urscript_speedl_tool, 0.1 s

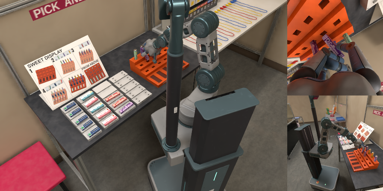R -38 885 1269, -45 69 57, -59 -71 40, 0, tips 0 23 127, 18 0 160, 0 -18 94, -17 0 159. Base. Camera 1875, -4 71 70, 100 6 0

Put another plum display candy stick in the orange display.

speedl(in_tool([-0.002, -0.032, 0.013, -0.03, -0.14, -0.02]), a=5)
rq_move(255)
set_thumb([0.000, 0.000, 0.000])
set_index([0.000, 0.000, 0.000])
set_middle([0.000, 0.000, 0.000])
set_ring([0.000, 0.000, 0.000])
set_base([0.000, 0.000, 0.00])
